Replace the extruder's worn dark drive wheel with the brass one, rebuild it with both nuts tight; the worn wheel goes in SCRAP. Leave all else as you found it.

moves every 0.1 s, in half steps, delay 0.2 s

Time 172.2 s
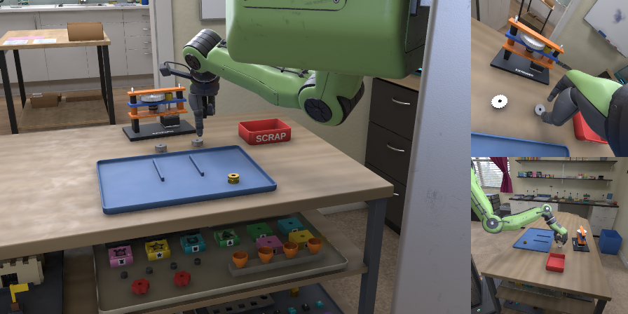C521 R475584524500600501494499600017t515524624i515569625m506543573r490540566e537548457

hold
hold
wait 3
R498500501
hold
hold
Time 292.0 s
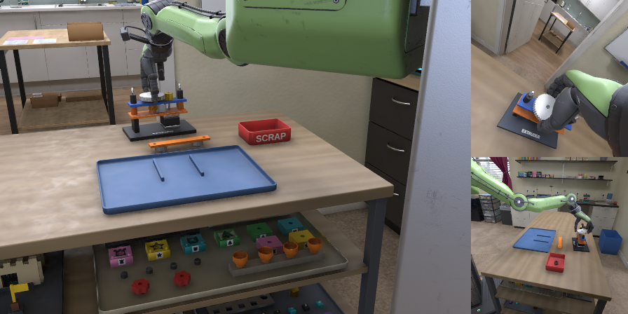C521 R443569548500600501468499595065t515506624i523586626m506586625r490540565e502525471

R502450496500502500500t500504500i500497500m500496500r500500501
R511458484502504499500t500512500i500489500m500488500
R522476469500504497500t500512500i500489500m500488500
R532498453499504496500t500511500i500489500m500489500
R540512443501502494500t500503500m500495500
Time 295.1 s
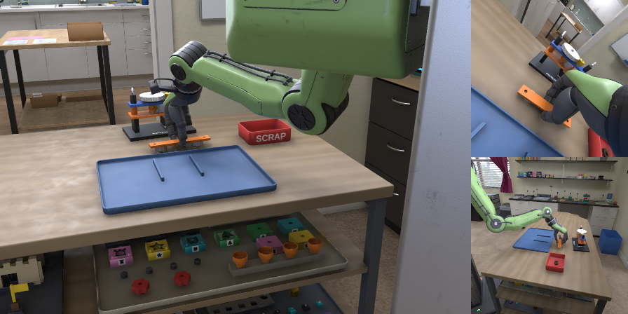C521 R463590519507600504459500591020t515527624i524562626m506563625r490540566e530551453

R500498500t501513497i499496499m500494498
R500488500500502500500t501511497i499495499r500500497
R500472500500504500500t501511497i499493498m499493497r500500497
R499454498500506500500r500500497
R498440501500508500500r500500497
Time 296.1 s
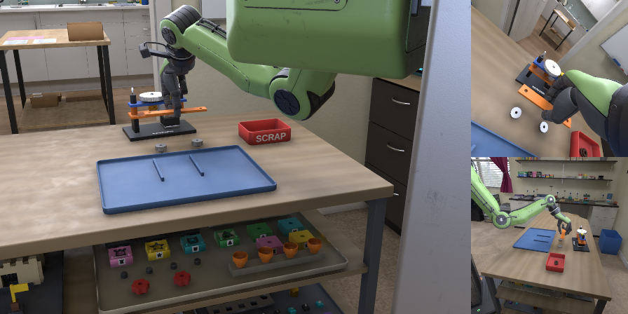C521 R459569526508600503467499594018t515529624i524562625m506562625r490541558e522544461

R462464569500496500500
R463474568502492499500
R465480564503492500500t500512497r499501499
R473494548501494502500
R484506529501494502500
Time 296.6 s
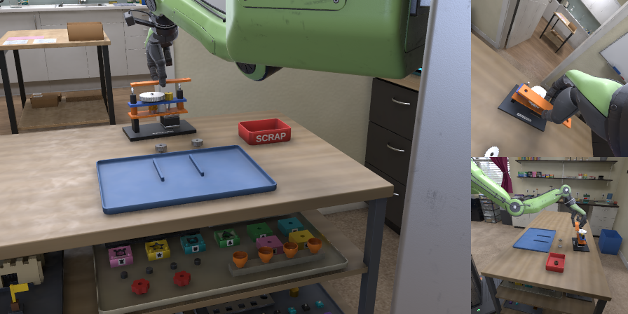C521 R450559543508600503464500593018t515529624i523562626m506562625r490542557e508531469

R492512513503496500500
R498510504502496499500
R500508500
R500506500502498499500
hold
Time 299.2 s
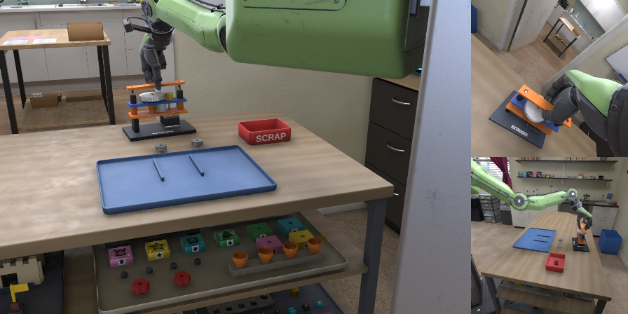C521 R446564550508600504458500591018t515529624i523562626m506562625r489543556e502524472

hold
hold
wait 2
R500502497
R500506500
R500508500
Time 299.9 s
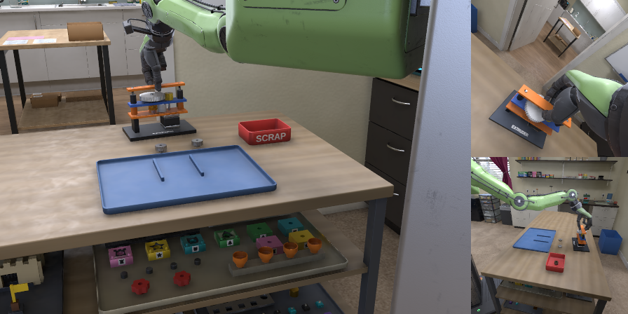C521 R446564550508600504458500591018t515529624i523562626m506562625r489543556e502524472

R500506500
R499504498
hold
R498500497
R500500497
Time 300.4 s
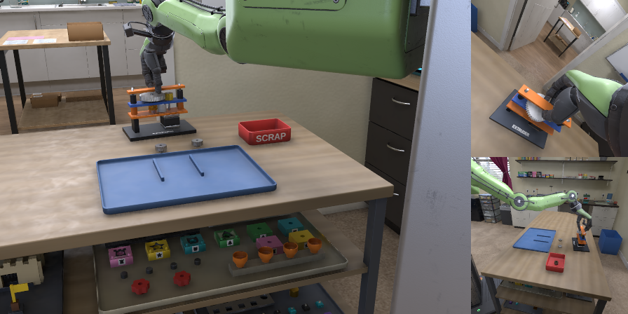C521 R446566550508600504458500591018t515529624i523562626m506562625r489543556e502524472

hold
R503500500
hold
R501502502
R500502503
R497500502
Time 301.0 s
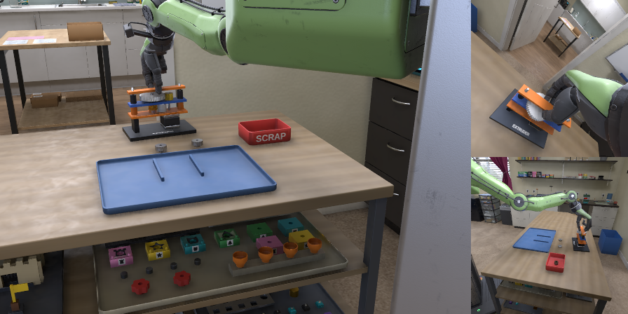C521 R446566550508600504458500591018t515530624i523562626m506562625r489543556e503525471

R496500498
hold
R500502497
R502502499
R502502499
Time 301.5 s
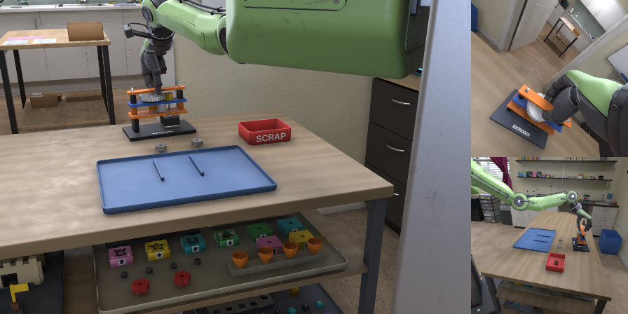C521 R446566550508600504458500591018t515529624i523562626m506562625r489543556e502524471

Rt501509498i500496499m500495498
R500504500t500503499i500498499m500498499
Rt500499500i500501500m500501500
Rt500498500i500503500m500502500
Rt500497500i500504500m500504500
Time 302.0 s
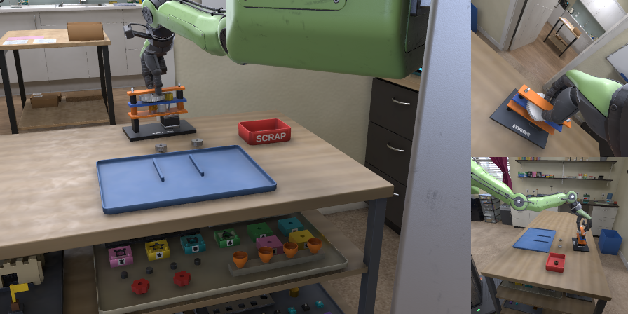C521 R446567550508600504458499591019t515528625i524562625m506562625r489543556e502524471

Rt500496500i500505500m500505500
Rt500495500i500507500m500506500r500498504
Rt500495500i500507501m500504500r501497506
Ri500506501r501498508
Rt501497500i500505501
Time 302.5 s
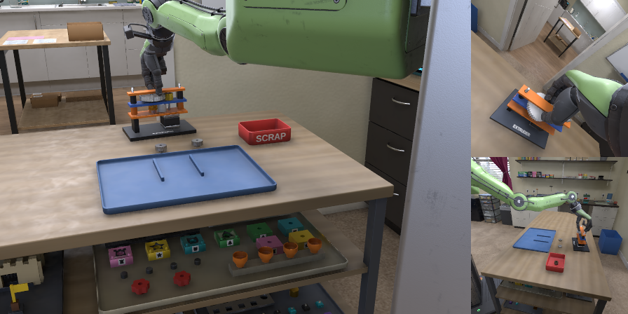C521 R446567550508600504458499591027t514525624i523566625m506568625r489542557e502524471

Rr500500504
Rt501499500
Rt500502500i501500500
Rt500505499i500497499m500498499
Rt501509499i500494499m500496499r500501498
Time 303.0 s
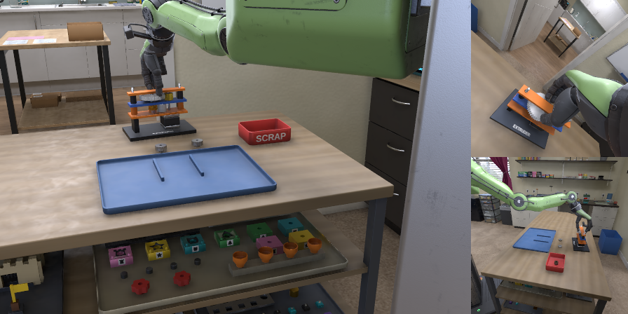C521 R446567550508600504458499591035t515521624i523572626m506570625r490540565e502524471

Rt501512498i499493499m500494499r500500497
Rt501512498m500496499
Rt501510498r500500497
Rt501507499i500501500m500501500r500500497
R500500503t502504499i501502500m500502500
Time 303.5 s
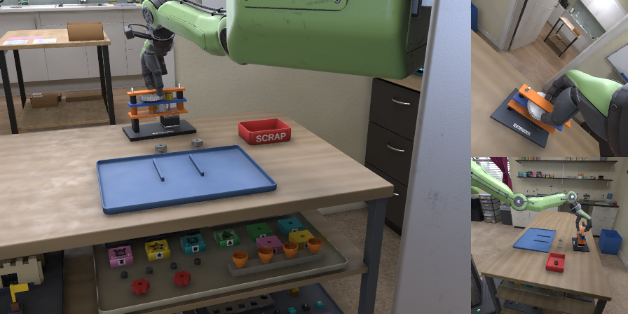C521 R446567549508600504458500591027t514524624i523566625m506565624r490540563e502525471

R500492503t502503499i501503500r500501498
R500482503t501502500m500502501
R500464503501502502500t501500500i500502501m500503501r500500506
R500454503m500503501r500499506
R500460500r500499505
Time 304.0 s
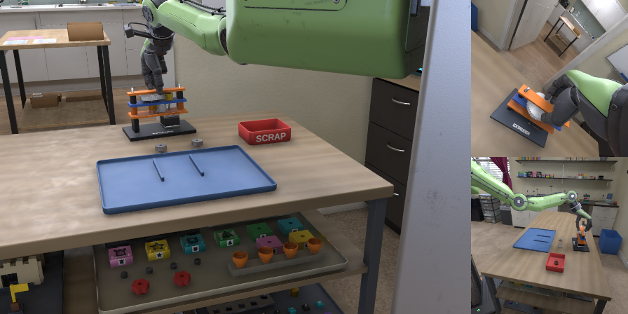C521 R446565549508600504458500591028t515525624i524568625m506567625r490541560e503524472

R500472500r500500502
R500486500500500500500
hold
hold
hold
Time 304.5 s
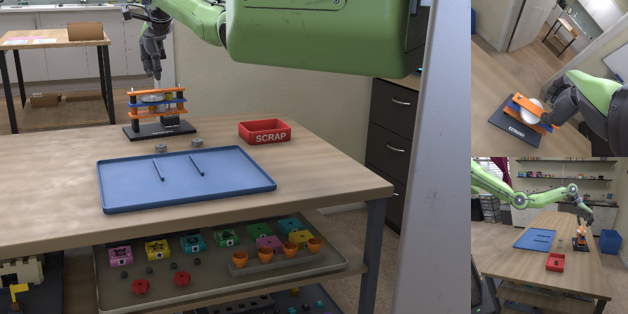C521 R446557550508600505459499591030t515524624i524569626m506570625r490540566e502523473

hold
Rt500496501i500506501m500496498
Rt500487502i498517502m499483486
Rt500474501i497528500m499477470
Rt500471499i495528498m500481460
Ri495518497m501492466
Rt500487497i495509497m501498484
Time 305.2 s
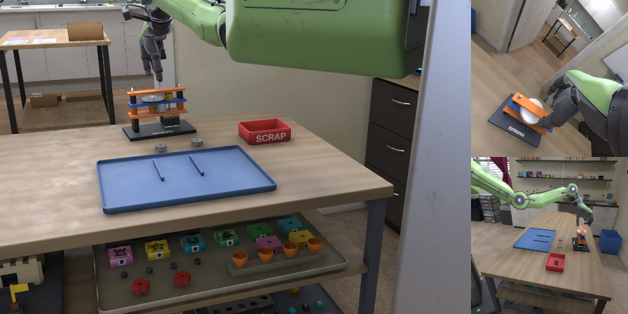C521 R446557550508600504459499591049t515506626i521592627m505549603r490540566e502523473

Rm500498493
Rm500499496
Ri499503499
hold
Rt500502501i499499500
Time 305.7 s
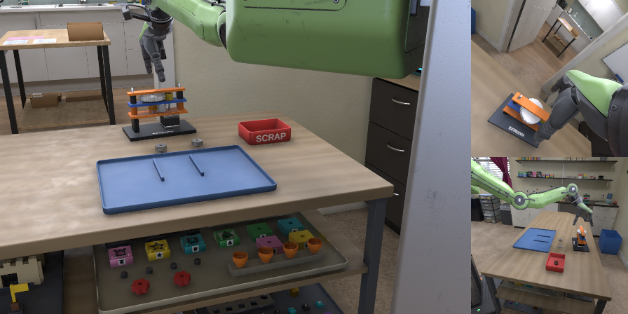C521 R446557550508600504459499591070t515488623i516602625m506543575r490540566e502523473

R503494498500502500500t500514501i500489501
R506488495500504500500t500517501i500488501
R516490485498508501500i500487500
R530500473500514503500t500511500i500488500
R544516459498520504500t500513500i500488500
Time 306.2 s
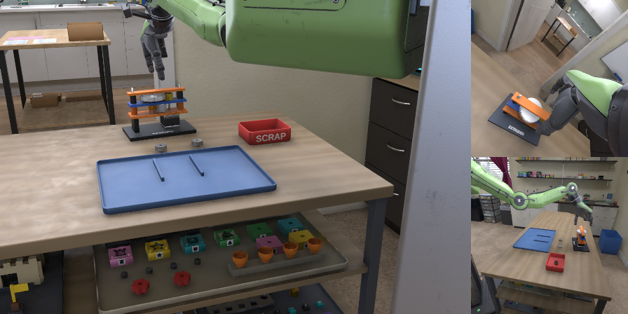C521 R448555548508600504462500593049t515504624i515591625m506543574r490540566e504524472

R558530447496526505500t500514500i500488500
R562540443498528507500t500511500i500489500
R560546443499526506500t500499500i500498500
R555556446498520504500t500504499i500494499m500500498r500500498
R551568452498516504500t500502500i500497500m500501500r499500500
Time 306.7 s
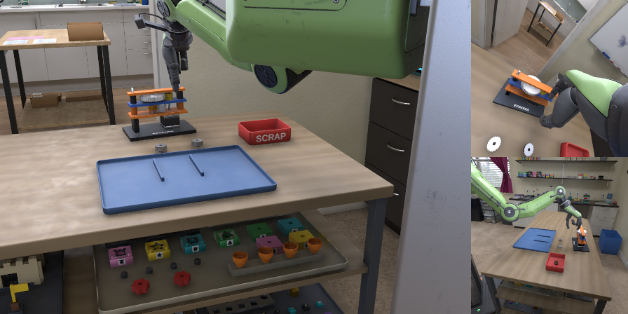C521 R461563536503600502482499598025t515519624i515574625m506543574r490540566e517537468

R545570456498512504500r500500501
R536562465498508504500m500500501r500500501
R523548478t500506499i500494499m500500499r500500499
R510538490500498500500t500502500i500498500m500499500r500500499
R500526497499496498500t500506499i500494499m500500499r500500499
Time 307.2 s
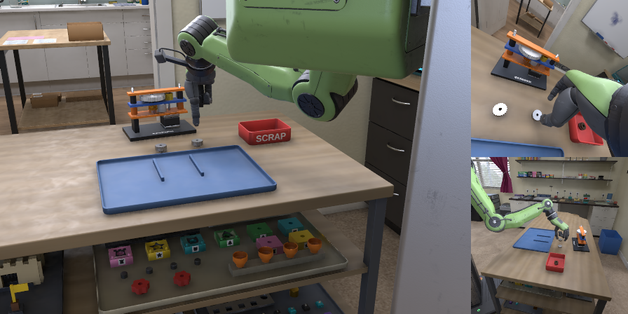C521 R473580524500600500494500600022t515521624i515572625m506544574r490540566e535547459

Rt500498500i500503500m500500501r500500501
hold
Rt500497501
R500500500
hold
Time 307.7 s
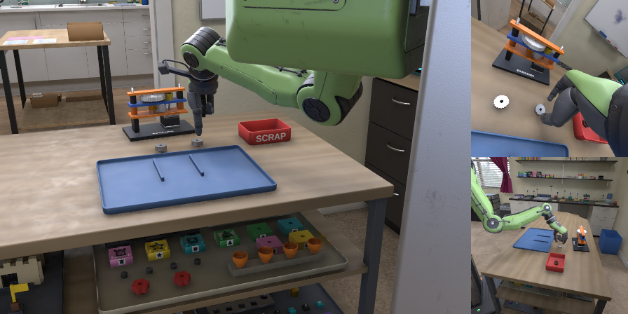C521 R474584524500600500492500600021t515522624i515571625m506544574r490540566e537548458

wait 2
R497510500501498502500
R496520501501494502500
R497530500500494500500
R497536500500494500500t500506500i500497501
R500530500500494500500
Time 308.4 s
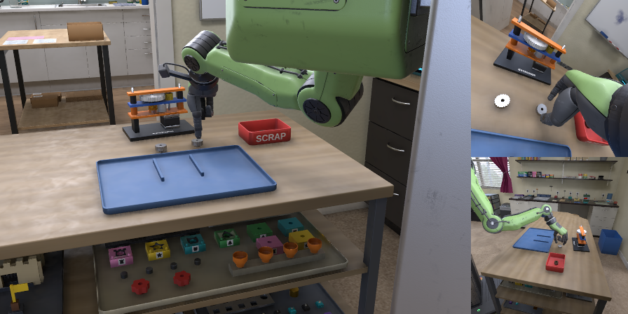C521 R473587524500600500490500599021t515522625i515572625m506544574r490540566e537549456

R500518500t500506500i500496500
R500506500t500505500i500493500
Rt500505500
Rt500505500i500499500
Rt500505498i500493498r500500499
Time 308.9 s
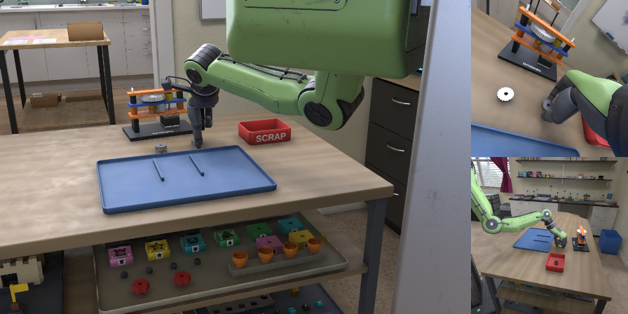C521 R473592524499600500486500599013t515528625i515568626m506544574r490540566e537550455

Rt501510496i501488496m500500497r500500497
Rt501514495i502483495
R500490500500502500500i502485496m500500497r500500497
R500474500500504500500m500500497r500500497
R496452501500506500500t501510498i502490498m500500497
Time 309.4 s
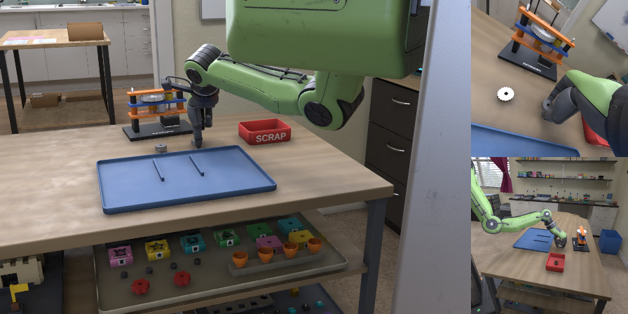C521 R473592524499600500486500599010t515530624i515566625m506544572r490540564e537550455

R488438504500508500500t500506499i501494499m500500497r500500497
R466432515500500500500i501494498m500500497r500501497
R443430528500492500500m500500497
R428432531499484498500
R424436535500480500500
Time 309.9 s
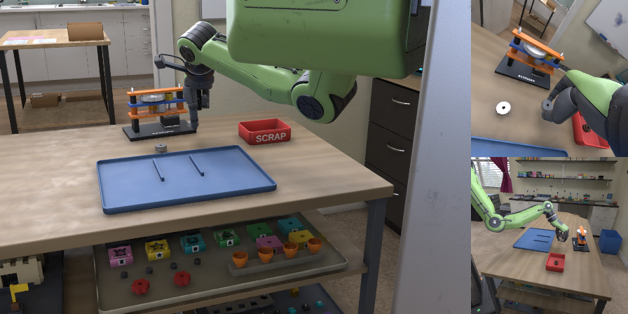C521 R468577526499600501489499599011t515529624i515566625m506544567r490541559e529546461

R419440536500480500500
R416444538500478500500
R416452538501476502500t501508498i501493499m500501499r500501499
R420464537501478502500t501509497i501492498
R434480529501482502500t501511497i501490497m500501498r500501498
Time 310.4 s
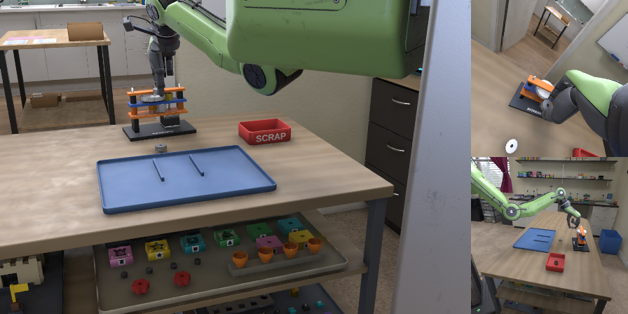C521 R448562535500600499472501596011t514529624i515566625m507544566r490541558e510535466

R454496519501486502500i502488497
R476510511501492502500t501512497i502487497r500501499
R489514506501496502500t502511497i502489497m500500499
R497514502t501507498i501493498
R500510500t501506499i501494499m500500501
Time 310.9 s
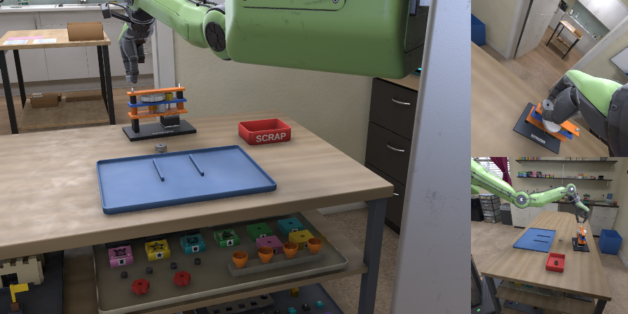C521 R433558542500600500458500591011t515530624i515565625m507545564r490543556e496522469

Rr500499501
hold
hold
hold
R500500500
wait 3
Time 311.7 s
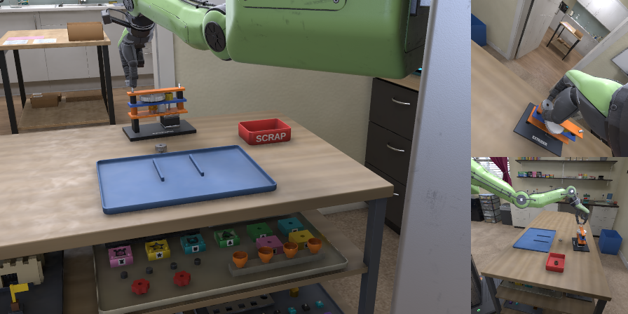C521 R433560542499600500458499591011t515529624i516566626m507545564r490542557e496522469

R502502503500502500500
R505504506
R503504508500502500500
R501504504
R501504502
R501506502
hold
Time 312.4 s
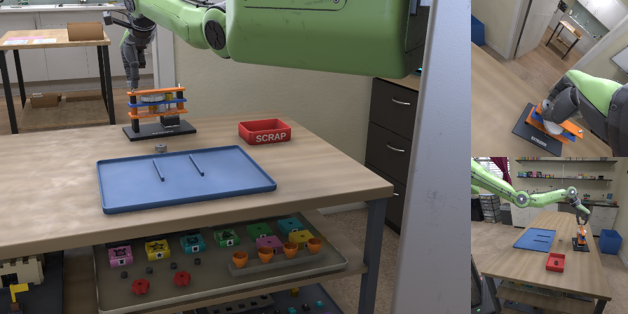C521 R433561544499600500459499591011t515529624i516566626m507545564r490542557e496522469

R500504500
R500506500
R500506500
R500506500
R499506498
